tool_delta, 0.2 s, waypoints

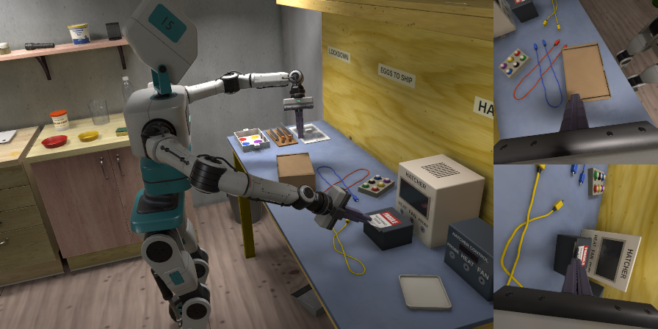R 315 764 1133, 81 53 24, 51 -85 15, 0. L 175 692 1714, -1 91 -42, -100 0 2, 0. Base. Camera 859, -4 43 90, 100 9 0

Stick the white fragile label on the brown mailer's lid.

R500500500500500500501 L500500500500500500501 B500500500
